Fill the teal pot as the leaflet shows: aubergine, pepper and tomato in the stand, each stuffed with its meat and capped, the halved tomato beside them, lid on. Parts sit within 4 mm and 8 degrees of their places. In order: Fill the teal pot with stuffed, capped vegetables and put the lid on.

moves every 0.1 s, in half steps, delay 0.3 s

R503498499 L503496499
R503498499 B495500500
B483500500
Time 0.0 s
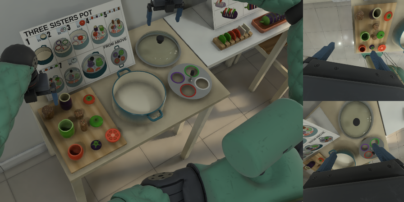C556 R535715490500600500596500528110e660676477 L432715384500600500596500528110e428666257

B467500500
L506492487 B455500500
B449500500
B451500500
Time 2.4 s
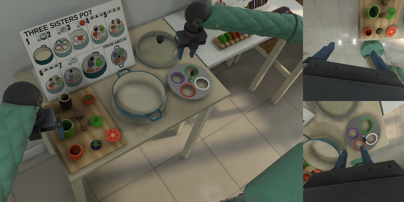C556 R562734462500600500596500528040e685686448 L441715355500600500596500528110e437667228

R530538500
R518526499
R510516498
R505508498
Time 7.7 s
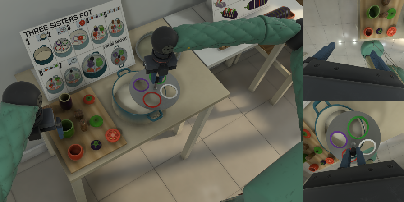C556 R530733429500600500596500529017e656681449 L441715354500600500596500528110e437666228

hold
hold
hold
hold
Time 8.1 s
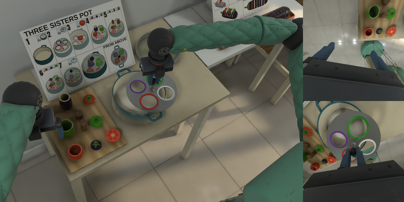C556 R527733427500600500596500530017e652680449 L441715354500600500596500528110e437666228

R487498505e475500498
R468500512
R457504518
R457508518
R468510514500500500500
R483512508
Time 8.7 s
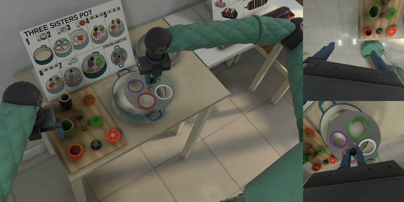C556 R524734429500600500596500530017e649680448 L441715354500600500596500528110e437666228

R495516502
R500526500
R503548499
R503564499e487538510
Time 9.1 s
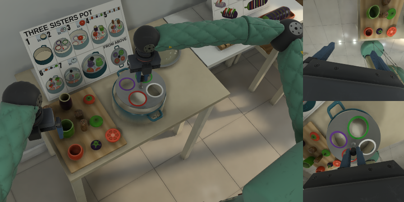C556 R516737432500600500596500530017e642682448 L441715355500600500596500528110e437666228

R503564499e488534508
R503550499e489528506
R503536497
R502522496
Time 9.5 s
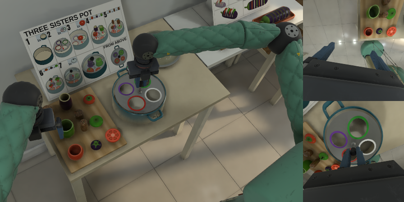C556 R516747432500600500595500530017e642688450 L441715354500600500596500528110e437666228

R503516499
R503510499
R503504499
hold
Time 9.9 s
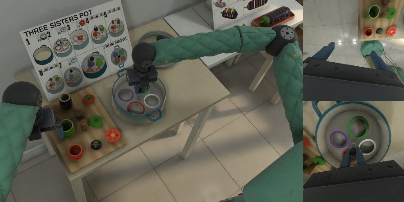C556 R516757432500600500596500530017e641692451 L441715354500600500596500528110e437666228

hold
R503498499500500500517
hold
hold
hold
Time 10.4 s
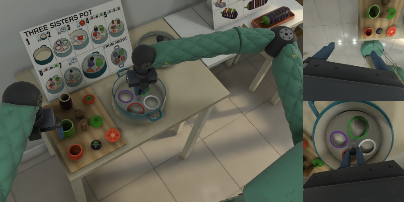C556 R516759432500600500596500530017e641693451 L441715354500600500596500528110e437666228

hold
hold
R503478499 L512504503500496500500
R505456502 L523514512500490500460
R512434516 L540528524500482500500
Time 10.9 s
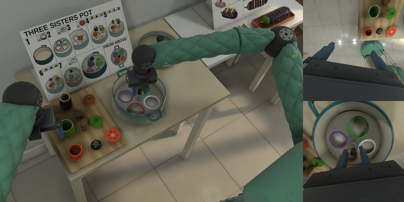C556 R516759432500600500596500530034e641693451 L441715354500600500596500528110e437666228

R521428531500500500524 L552536532502476501500
R533440554e525480498 L561544536502472501500
R543464571e539492502 L562546538500470500500
R552480584 L564548539500470500500
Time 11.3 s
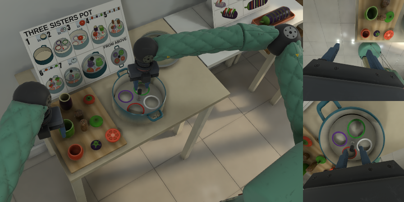C556 R518749435500600500596500530034e643690451 L447720358500600500593500537072e436665231

R554488590 L563548541500470500500
R555492592 L564548539503470499500e497460580
R553492587 L562546538503470499500e501456581
R555492588 L564546537503470499500
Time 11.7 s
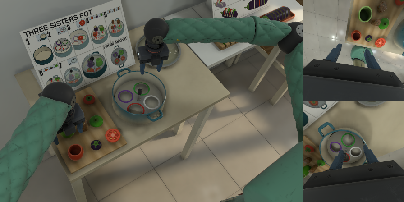C556 R527742451500600500596500530058e652687451 L460731367500600499582501557070e434659243

R554492590 L564548539500470500500
R552494589 L562548538500472500500
R555492592 L561550540503472499500
R556490591e519512502 L558548537503472499500
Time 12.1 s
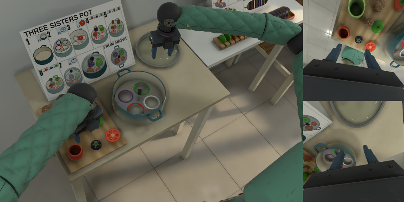C556 R538741471500600499595500530058e662689452 L473742375500600500568500574070e435649259

R553490587e513508501 L553544532503474499500
R546492575e506506501 L543536526503480499500
R540492564 L535532520500484500500e501500577
R529492548 L523524512500488500500e486518555
